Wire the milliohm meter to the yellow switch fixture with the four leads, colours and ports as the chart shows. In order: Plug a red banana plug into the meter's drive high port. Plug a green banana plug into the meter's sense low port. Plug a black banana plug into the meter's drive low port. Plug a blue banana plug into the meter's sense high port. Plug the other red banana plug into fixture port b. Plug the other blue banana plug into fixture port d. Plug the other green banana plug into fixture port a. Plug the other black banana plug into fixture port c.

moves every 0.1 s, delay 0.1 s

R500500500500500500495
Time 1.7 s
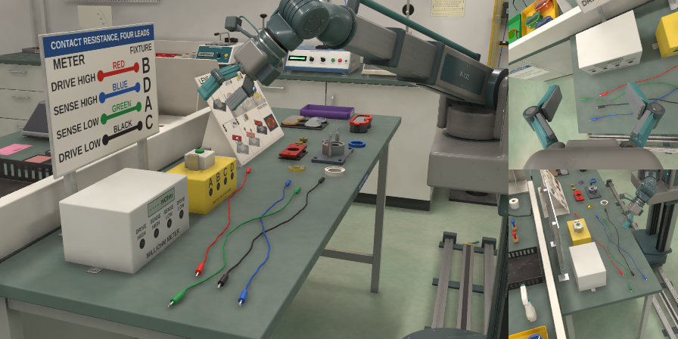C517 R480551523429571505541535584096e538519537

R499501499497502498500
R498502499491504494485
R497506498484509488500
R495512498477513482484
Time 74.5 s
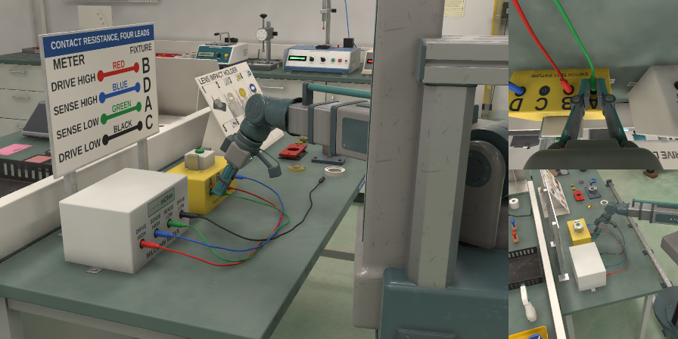C517 R478616586453587517465500406010e521566557

R488501505
R490500504
hold
hold
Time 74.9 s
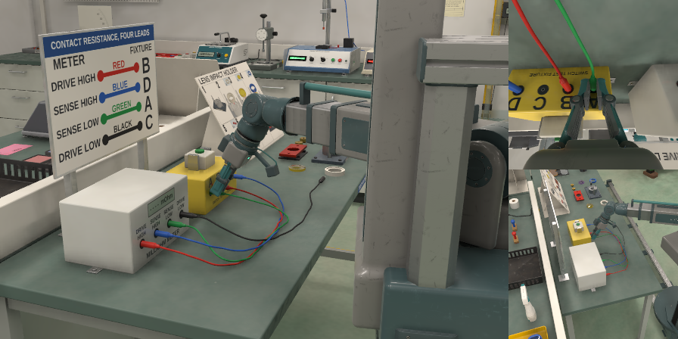C517 R477616586454587517465500406010e519566558

R497500502
R502500500
R503500499
hold
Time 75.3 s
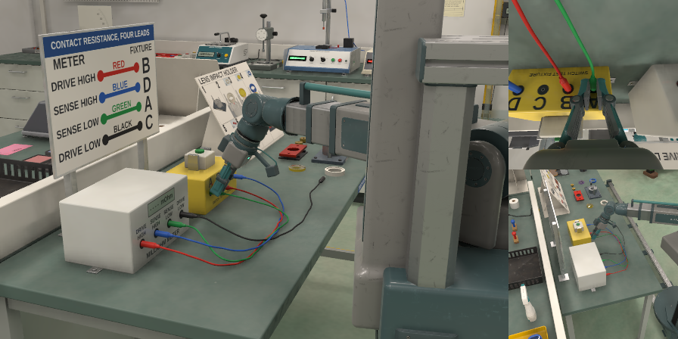C517 R477616586453587517465500406010e520566558

hold
R502500499500500500515
R501500499
hold
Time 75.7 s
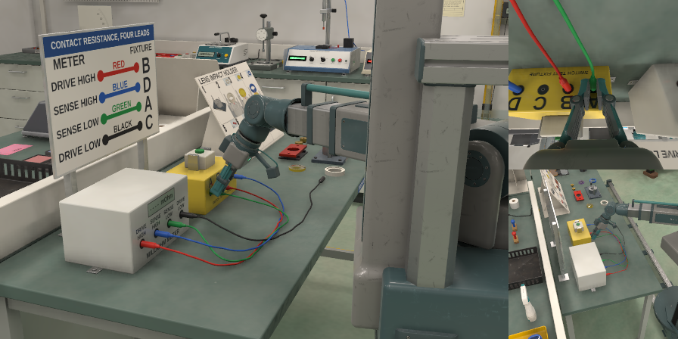C517 R477616586452586518465500406010e521567557

R500500500
hold
hold
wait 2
R508490498500503500505
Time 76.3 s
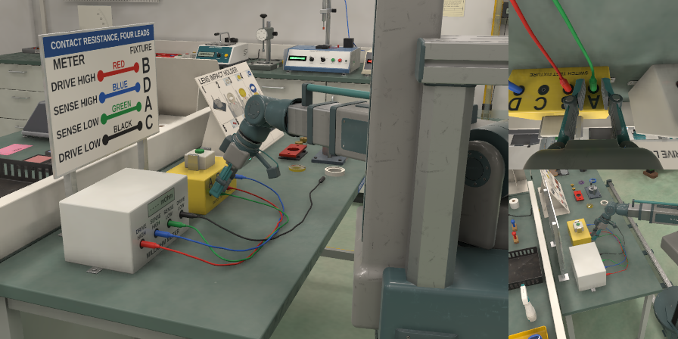C517 R477616586452586518465500406026e521567557

R518479497500507500510
R533471502500516500500
R545471512500526500500
R549480525500533500500
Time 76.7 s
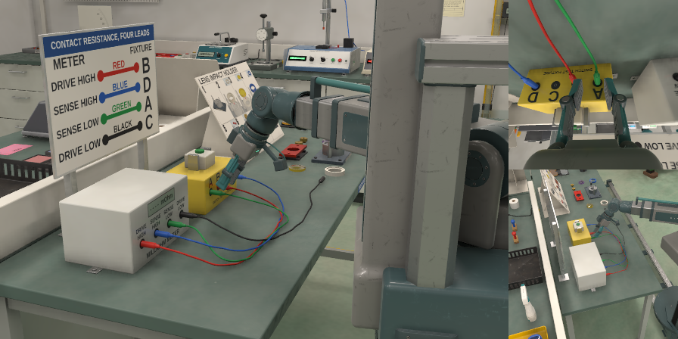C517 R484610586454586523456500410036e524562555

R549491534500536500500
R547499540500537500500
R545503542501537500500
R545504543501538500500
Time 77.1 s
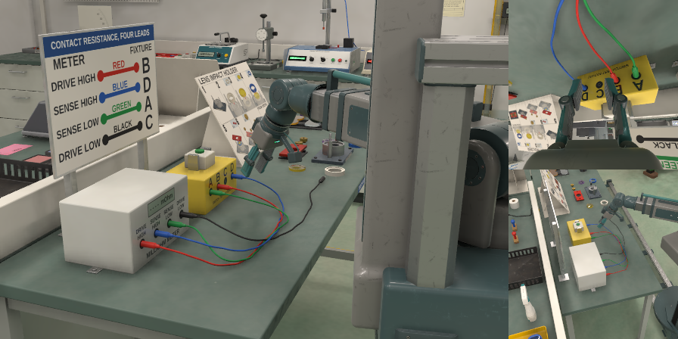C517 R499606597467586538424500435036e533558554

R545504543501538500500
R546504543501538500500
R546505543501538499500
R547506543500538499500
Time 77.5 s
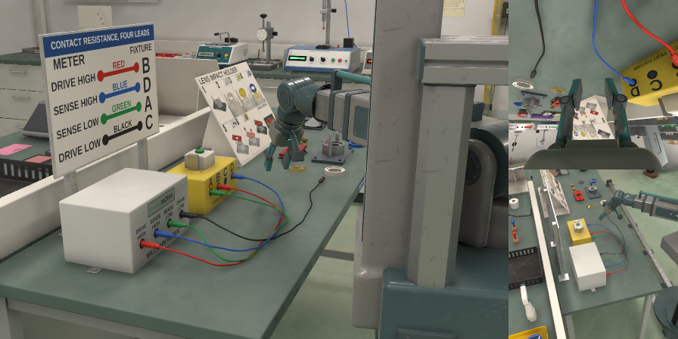C517 R514608611485586549404499472036e536560561

R547508544500538499500
R550511546500538500500
R550514546501536500500
R545514541501532499500
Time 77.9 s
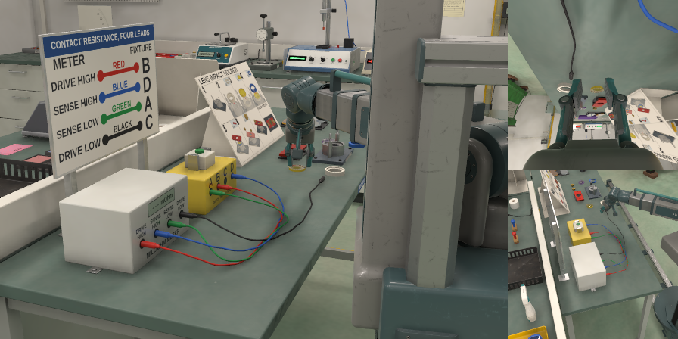C517 R530610626507586551401499514036e538561573

R536511533500525499500
R523508521500516499500
hold
hold
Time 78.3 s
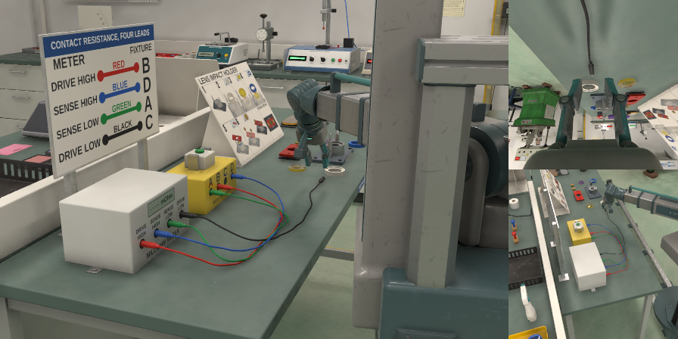C517 R541614636520586547408500540036e540565586

hold
hold
R503511506500498500500
R506522512500497500500
R508531517500497500500
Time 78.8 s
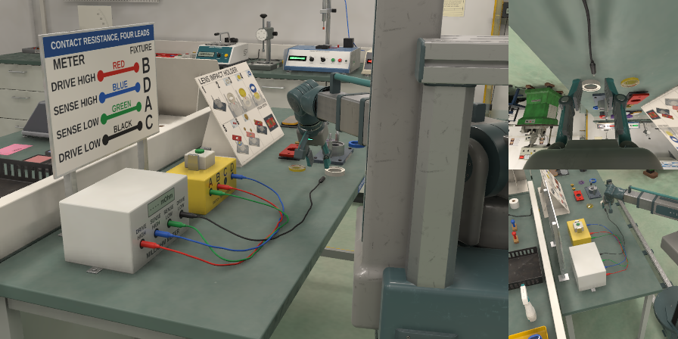C517 R542615637521586547409500541036e541566587

R508532517
R506525514500499500500
R504517509500499500500
R502509505
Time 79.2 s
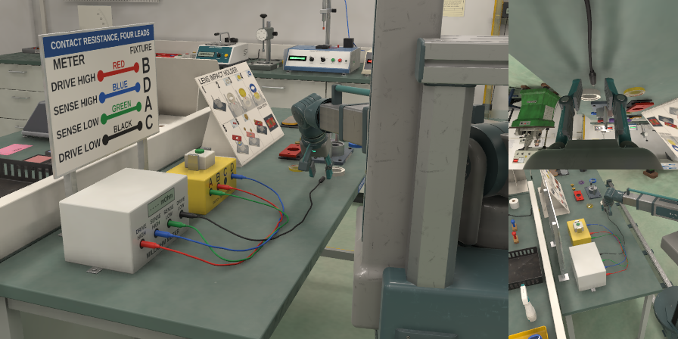C517 R544625642520586548408500539036e543574592

hold
hold
R500501500500500500464
hold
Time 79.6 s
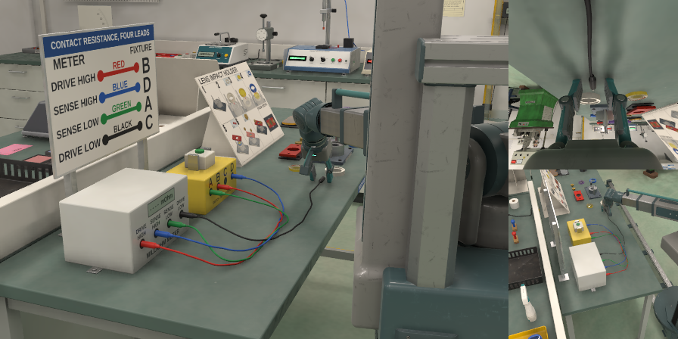C517 R545627643520586548407500538036e543576593

hold
hold
hold
hold
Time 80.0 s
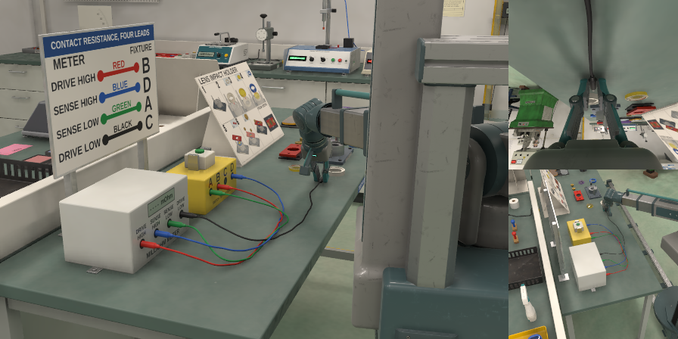C517 R545627643520586548407500538011e543576593

hold
hold
R498490498500494500500
R495479495500488500500
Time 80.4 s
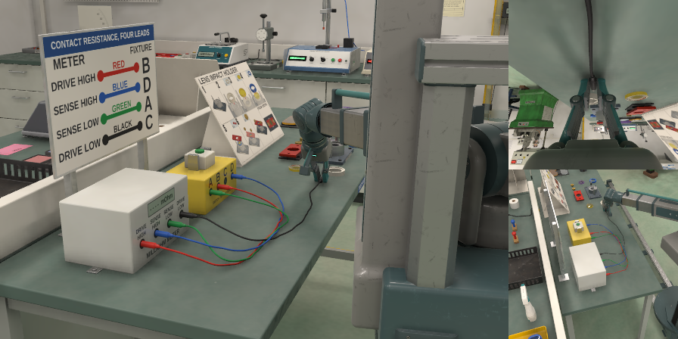C517 R545627643520586548407500538011e543576593

R489466491500479500500
R483458486500472500500
R476460480500467500500
R470468474500465501500
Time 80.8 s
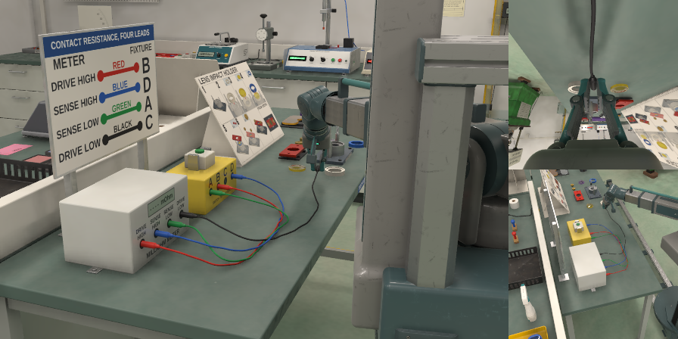C517 R541616640508586551401500515011e546568589

R463480468500465501500
R458490463500465500500
R454495460500465500500
R453497458500465500500
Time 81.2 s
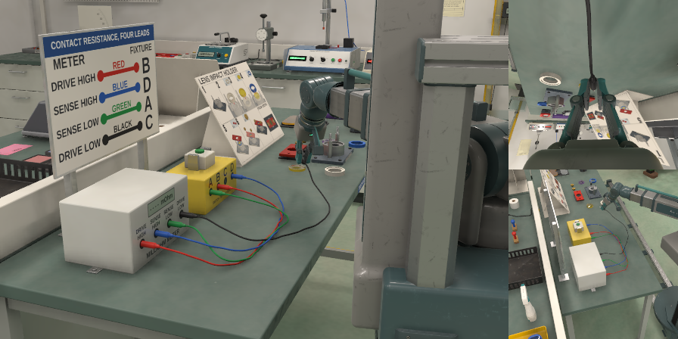C517 R529609629488586550403500475011e547561580

R453498457500465501500
R453499457500464501500
R453500458500464501500
R452502460500464500500
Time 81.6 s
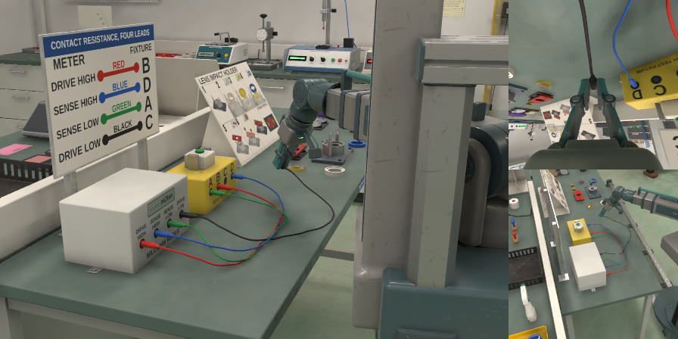C517 R514609615469586541420501440011e544561570

R452507467499464500500
R452514476499465500500
R458519489499470501500
R466520498500477501500
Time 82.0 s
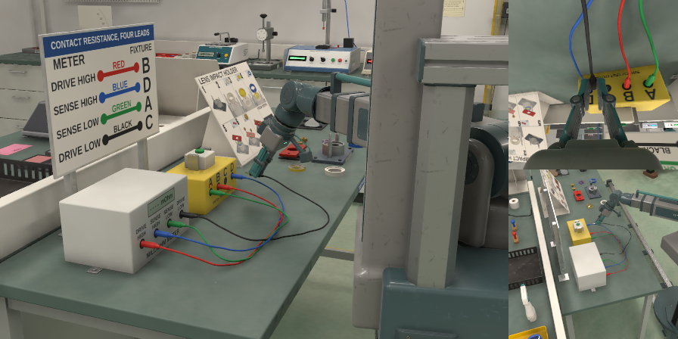C517 R498611605456586526450501413011e537562568

R479515502500486501500
R490508502500493500500
hold
hold
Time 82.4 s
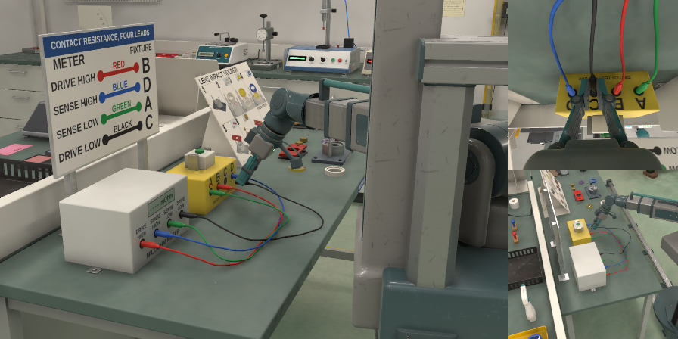C517 R491616605452585518465500406011e532567573

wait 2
R498501501
R496501502
R493501502
R493500502
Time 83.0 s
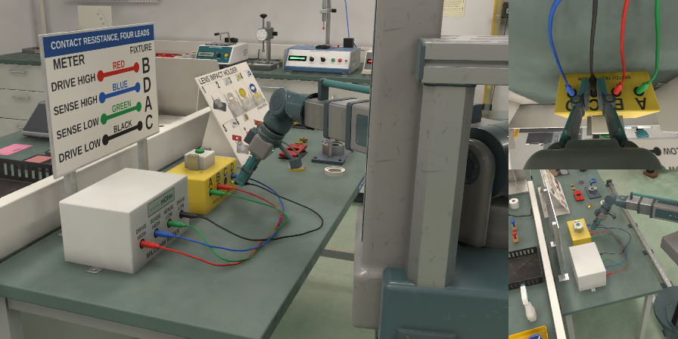C517 R490616605452586518465500406011e531567573

R493500502
R493500502
R493500503
R492500503
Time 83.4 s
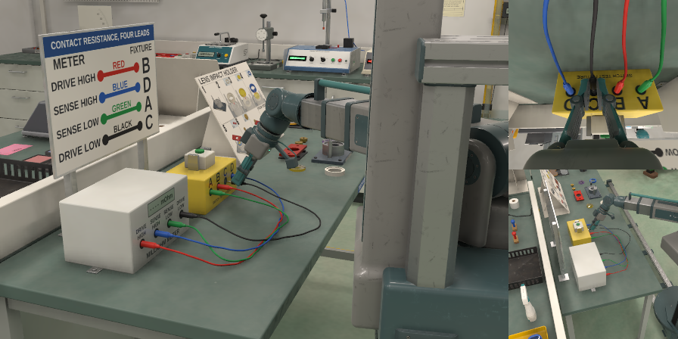C517 R488616606452586518465500406011e529567574

R492500503
R492500503
R491500504
R491500503
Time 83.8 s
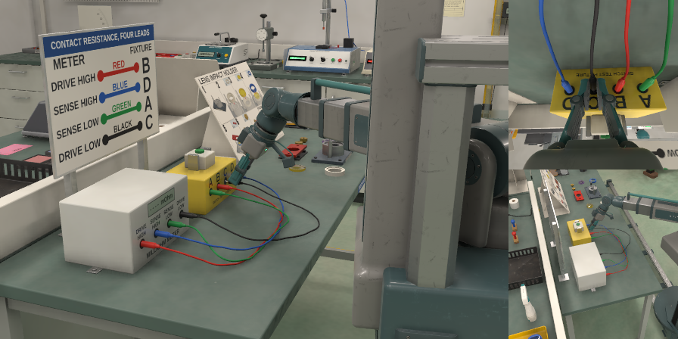C517 R486616606452586518465500406011e527567575

R491500504
R489500504
R488500505
hold
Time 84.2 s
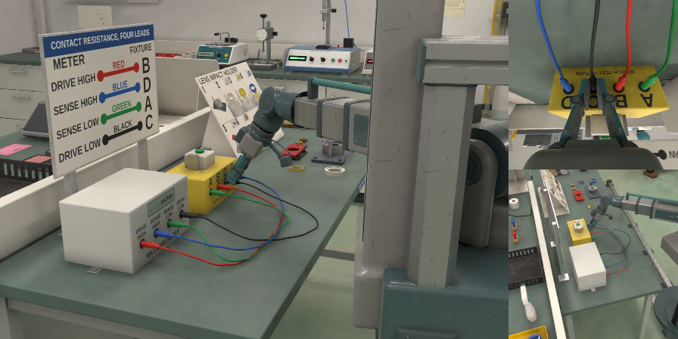C517 R485616607453586518465500406011e525566576

hold
R498501501
R502501499
R503501499
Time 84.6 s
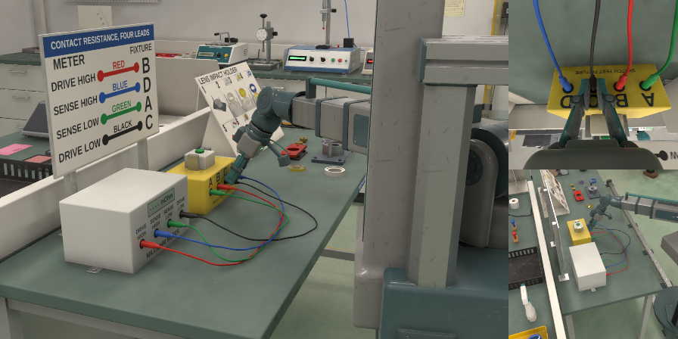C517 R484616607453587518465501406011e525566576

hold
R503500499
hold
hold
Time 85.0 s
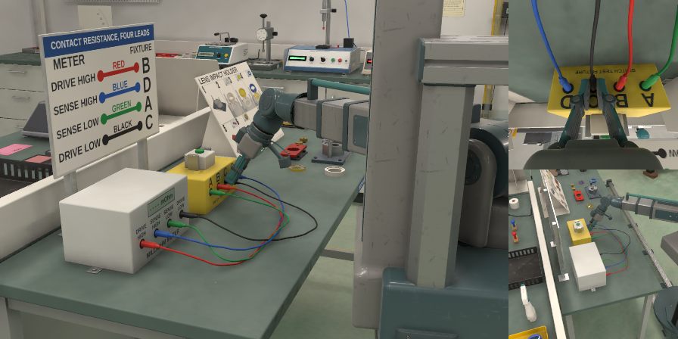C517 R484616607451585519465500406011e526567576

R502500499499500500515
R501500499
hold
hold
hold
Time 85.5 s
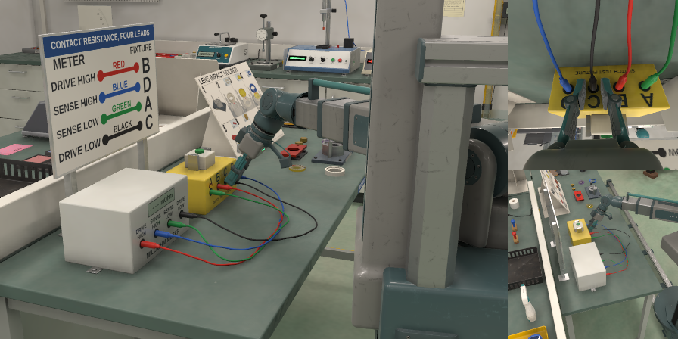C517 R485616607451585518465500406026e526567576

hold
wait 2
R506491498
R513480495500500500509
R523464491
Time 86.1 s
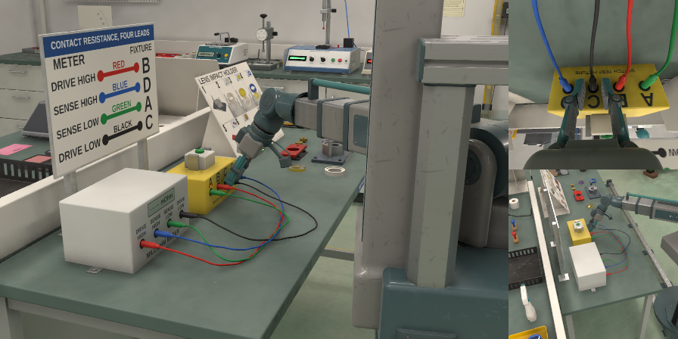C517 R485616607451586518465500406026e527566576

R530452489500500500525
R533444487
R533442487500499500516
R529449489
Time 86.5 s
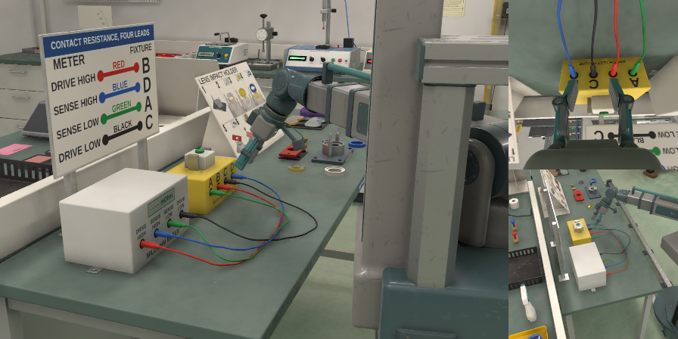C517 R494602604451586518465500406051e534555572

R522460491
R514475495
hold
hold
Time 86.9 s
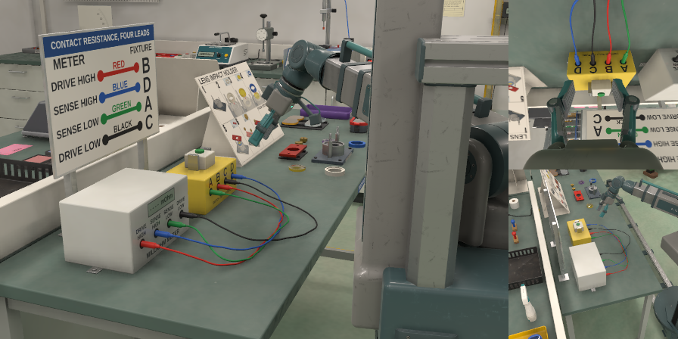C517 R502587601451585518466500406059e542543569

hold
hold
hold
hold
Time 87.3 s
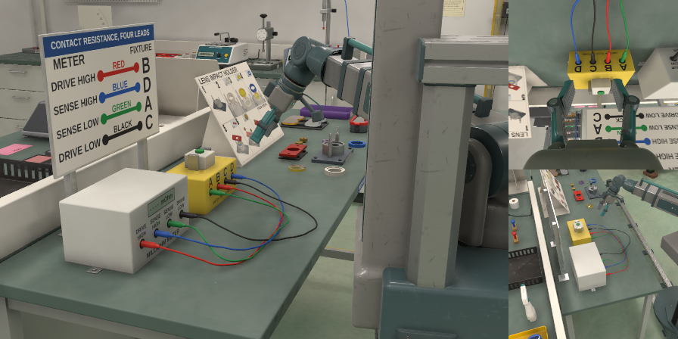C517 R502586601451586517466500406059e542542569

hold
hold
hold
hold
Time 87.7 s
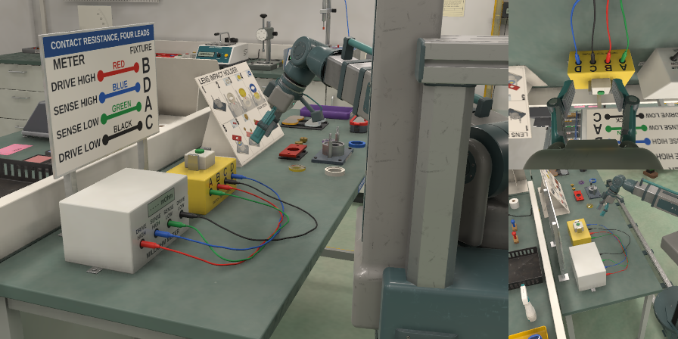C517 R502586601451586518466500406059e542542569

done
